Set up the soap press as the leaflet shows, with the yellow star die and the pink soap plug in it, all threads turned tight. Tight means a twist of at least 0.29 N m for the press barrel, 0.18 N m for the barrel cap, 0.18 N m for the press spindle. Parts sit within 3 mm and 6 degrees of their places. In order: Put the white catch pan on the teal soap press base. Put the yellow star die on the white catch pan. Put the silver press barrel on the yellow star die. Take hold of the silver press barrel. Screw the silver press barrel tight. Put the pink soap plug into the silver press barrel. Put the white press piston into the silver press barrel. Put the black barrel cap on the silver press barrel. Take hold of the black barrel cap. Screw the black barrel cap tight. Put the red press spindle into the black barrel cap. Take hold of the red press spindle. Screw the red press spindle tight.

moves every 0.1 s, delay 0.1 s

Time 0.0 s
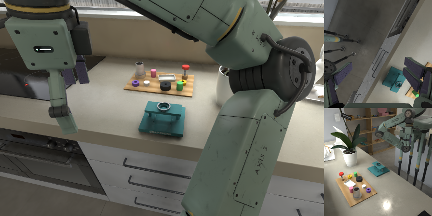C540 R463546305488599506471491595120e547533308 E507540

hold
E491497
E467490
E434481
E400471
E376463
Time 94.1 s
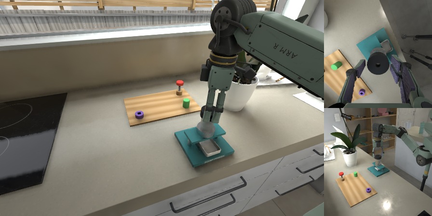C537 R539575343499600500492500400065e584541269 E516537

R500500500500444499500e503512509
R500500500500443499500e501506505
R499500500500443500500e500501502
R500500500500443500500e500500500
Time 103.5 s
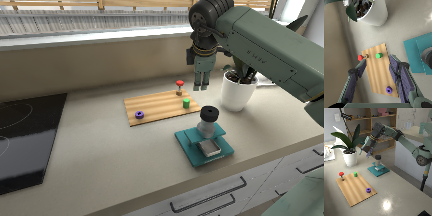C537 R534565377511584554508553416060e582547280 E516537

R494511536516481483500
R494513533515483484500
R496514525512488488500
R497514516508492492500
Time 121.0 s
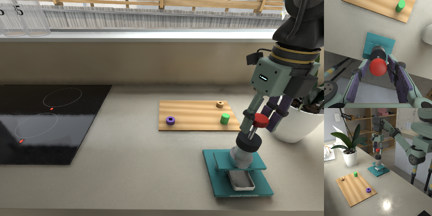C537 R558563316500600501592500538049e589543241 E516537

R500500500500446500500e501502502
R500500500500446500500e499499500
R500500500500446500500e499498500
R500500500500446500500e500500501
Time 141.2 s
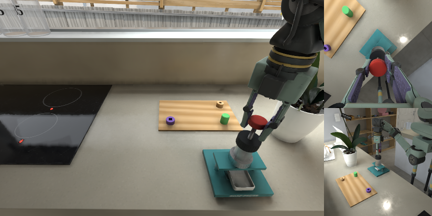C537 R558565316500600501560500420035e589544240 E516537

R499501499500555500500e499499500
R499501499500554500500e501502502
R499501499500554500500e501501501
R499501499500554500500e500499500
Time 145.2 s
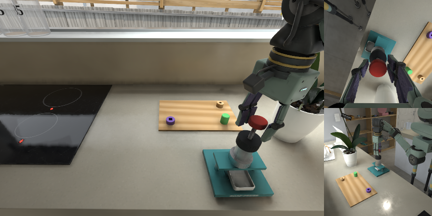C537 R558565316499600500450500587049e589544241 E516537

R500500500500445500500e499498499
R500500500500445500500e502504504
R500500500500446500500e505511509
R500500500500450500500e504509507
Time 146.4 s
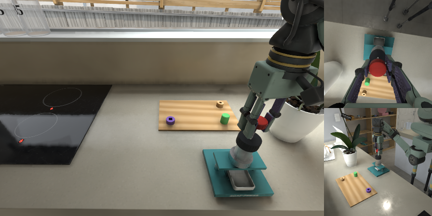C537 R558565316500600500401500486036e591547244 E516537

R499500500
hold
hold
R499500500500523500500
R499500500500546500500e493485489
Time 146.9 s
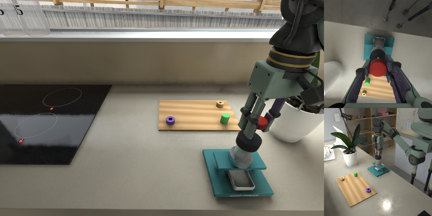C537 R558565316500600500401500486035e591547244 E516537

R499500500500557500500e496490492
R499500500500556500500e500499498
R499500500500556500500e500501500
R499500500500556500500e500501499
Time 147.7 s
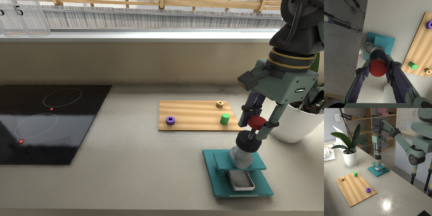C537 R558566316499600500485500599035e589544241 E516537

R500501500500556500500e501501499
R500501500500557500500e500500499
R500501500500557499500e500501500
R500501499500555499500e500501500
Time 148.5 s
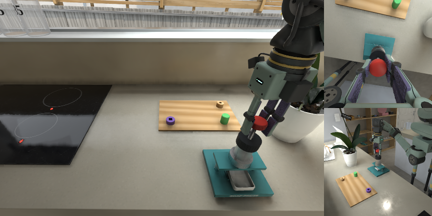C537 R558566316499600500600501508035e589544240 E516537

R499501499500557500500e500501500
R499501499500557500500e500500500
R499501499500556500500e500500500
R499501499500556500500e500500500
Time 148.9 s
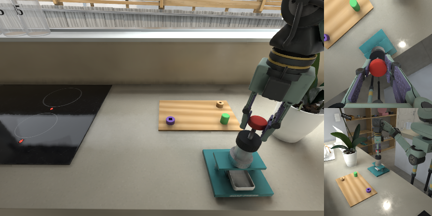C537 R558566316500600501574500432035e589544240 E516537

R499501499500557500500e500500501
R500501499499555500500e500499500
R500501500499549500500e499498500
R500501499500541500500e499499500
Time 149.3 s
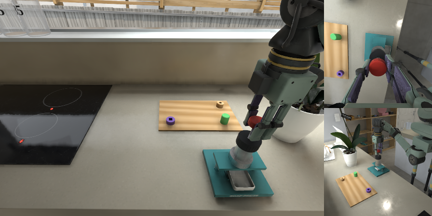C537 R558566316500600500503500400036e589544240 E516537

R500501499500536500500e500500499
R500500499500533500500e499498498
R499500499500521500500
R500500499500509500500
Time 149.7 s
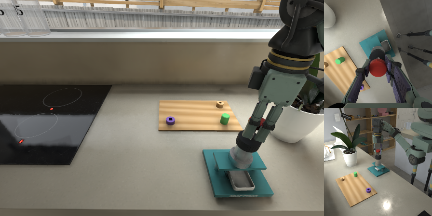C537 R558566316500600500452500412035e589543240 E516537

R500500499
hold
R500500499500501500519
hold
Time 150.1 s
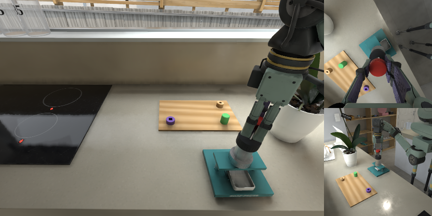C537 R558566316500600500446500416035e589543240 E516537

hold
hold
hold
hold
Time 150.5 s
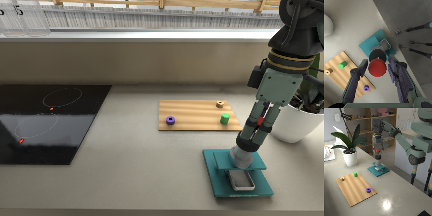C537 R558566316500600500445500417054e588543240 E516537

R500498500500500500540
R500489500500499499540e502502507
R500480500502498498540e500500509
R500476501505495496540
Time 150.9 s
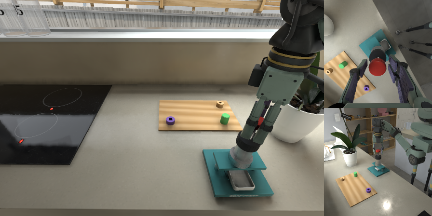C537 R558564316501600500445501416057e589543241 E516537

R500476501509492493536
R501479501513488489500
R502483501516486485500
R501487501517485483500
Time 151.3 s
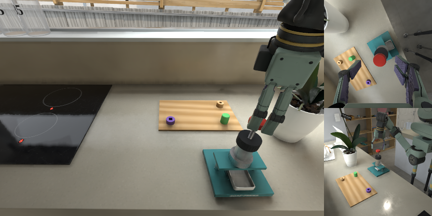C537 R558554316510599514456517412090e588541240 E516537

R501489501516484481500e501506479
R501490502515485480500e497501472
R501490502515486480500e495501468
R501491501513487480500e495503469
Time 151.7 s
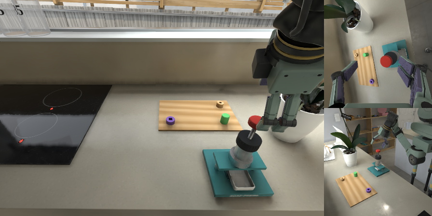C537 R558549317529586541485546413100e588543231 E516537

R501493501512489481500
R501494501509492485500
R501495501506495490500
R500497500503497494500
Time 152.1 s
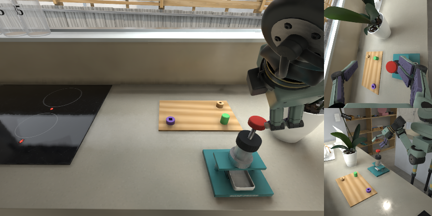C537 R559546317542568560513561422100e587546221 E516537

hold
hold
hold
hold
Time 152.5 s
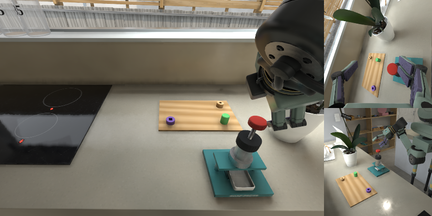C537 R559545317544564563519562424100e587547220 E516537

hold
hold
hold
hold
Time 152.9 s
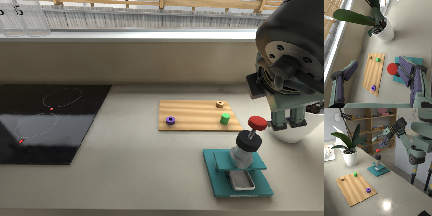C537 R559545317544564563519562424100e587547220 E516537

hold
hold
hold
hold
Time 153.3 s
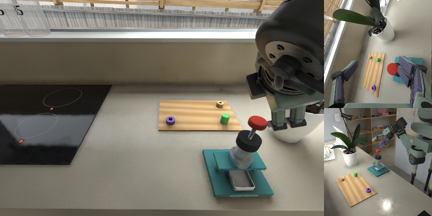C537 R559545317544564563519562424100e587547220 E516537

done
